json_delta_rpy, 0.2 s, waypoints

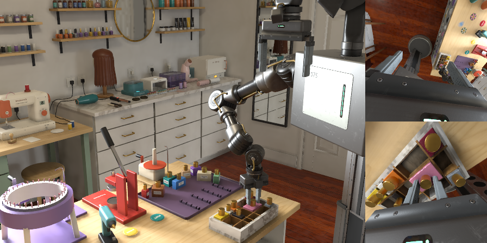R 181 -324 82, 0 0 -100, -100 2 0, 33. L 400 149 724, 0 0 -100, 45 -89 0, 110. Base. Camera 981 989 881, -33 -90 -28, -94 35 -1

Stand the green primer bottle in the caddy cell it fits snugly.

{"right": {"position": {"x": 0.6, "y": -0.9, "z": 32.8}, "rotation": {"roll": 0.0, "pitch": 0.1, "yaw": 0.0}}, "left": {"position": {"x": 0.1, "y": 0.0, "z": 0.0}}, "base": {"forward": 0.1, "left": -0.1, "turn_left": 0.0}}
